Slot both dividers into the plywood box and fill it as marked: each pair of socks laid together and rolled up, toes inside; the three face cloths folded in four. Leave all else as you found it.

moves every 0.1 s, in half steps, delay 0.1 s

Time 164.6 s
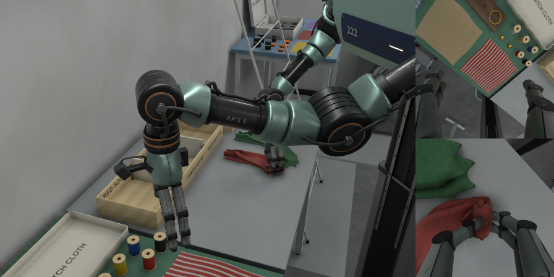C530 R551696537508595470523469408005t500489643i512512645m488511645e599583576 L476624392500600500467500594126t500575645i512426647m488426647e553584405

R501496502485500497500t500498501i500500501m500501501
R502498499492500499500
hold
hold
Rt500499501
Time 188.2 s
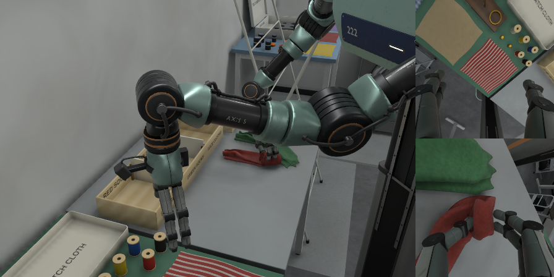C530 R549693549521584450533445423029t500475645i512522646m488520646e587582579 L476624392500600500467500594126t500575645i512426647m488426647e553584405

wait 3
R500496500500498500500
R498496504
R496496511502494499500
R494494515502492499500
R492494515501490502500
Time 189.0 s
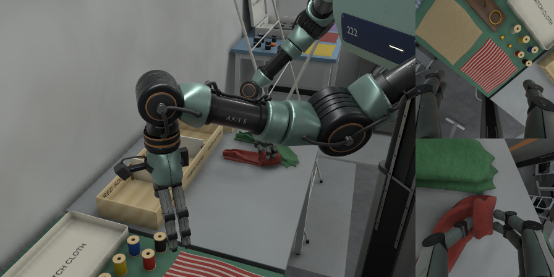C530 R548692550523584451535445424029t500475645i512522646m488520646e586582580 L476624392500600500467500594126t500575645i512426647m488426647e553584405

R493496514503490503500
R493498511504488502500
R490498510505488503500
R489498509507486505500
R491498508507484505500
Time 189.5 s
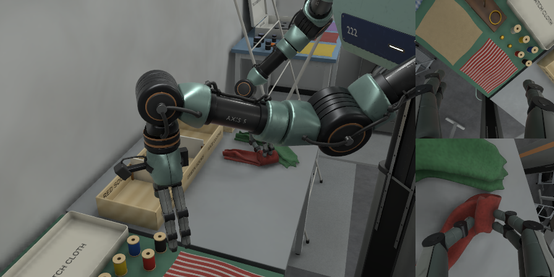C530 R544692554526586457545449427029t500475645i512522646m488520646e583583580 L476624392500600500467500594126t500575645i512426647m488426647e553584405

R489496509505484503500
R491496508505486503500
R494498505505488503500
R497498503504492502500
hold
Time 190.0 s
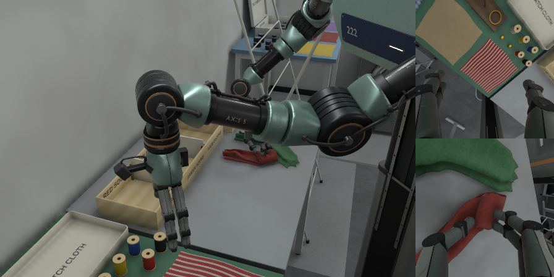C530 R542692556529589464555454430029t500475645i512522646m488520646e581583579 L476624392500600500467500594126t500575645i512426647m488426647e553584405

hold
hold
R500498500501496502500
R498498501504490505500
R496496501506484508500
R494496502510480510500
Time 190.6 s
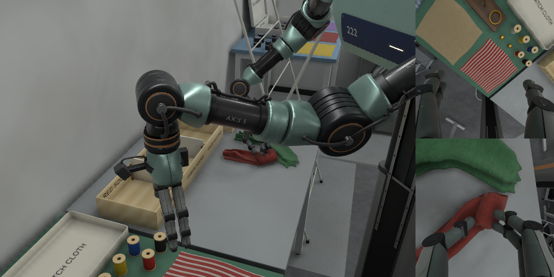C530 R541692557529591469562458434029t500475645i512522646m488520646e581583580 L476624392500600500467500594126t500575645i512426647m488426647e553584405

R491496502512476511500t500497500i500505500m500507500
R491496502513474513500t500496500i500506500m500509500
R493496504511476514500m500507500
R494496502511476514500
R494496502510478515500
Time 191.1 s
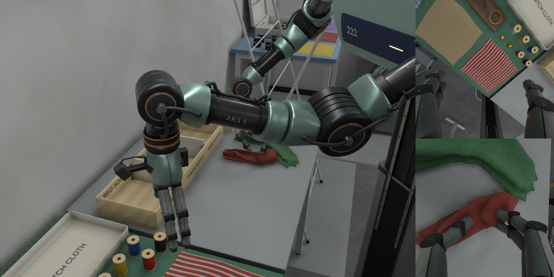C530 R538691559523596485580473446040t500471645i512528646m488528646e583582580 L476624392500600500467500594126t500575645i512426647m488426647e553584405

R494496499508480519500
R493494501510480525500
R494494499512480527500
R496494498513480525500
R499494498512484524500
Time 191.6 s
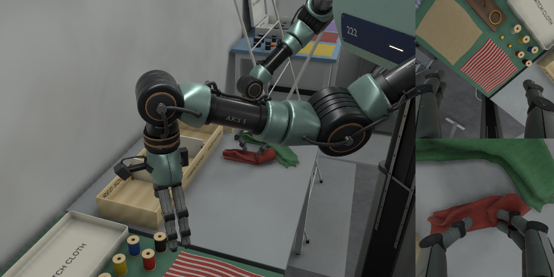C530 R535691559506600497591494460040t500471645i512528646m488528646e586579582 L476624392500600500467500594126t500575645i512426647m488426647e553584405

R499494498511488519500
R499496498507492512500
R502496499502496506500
R502498499
hold
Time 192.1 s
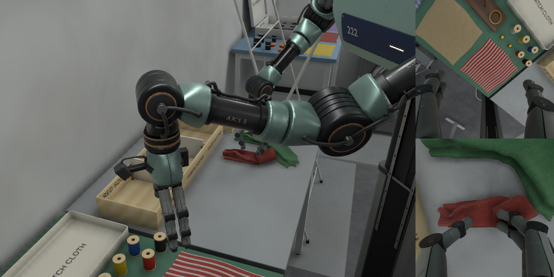C530 R534690559493600503594507468040t500471645i512528646m488528646e591577582 L476624392500600500467500594126t500575645i512426647m488426647e553584405

hold
R504492499500504500500t500499500i500501500m500501500
R507486496500510500500t500497500i500503500m500503500
R510480497500516500500
R512476495499520498500t500496500i500504500m500504500
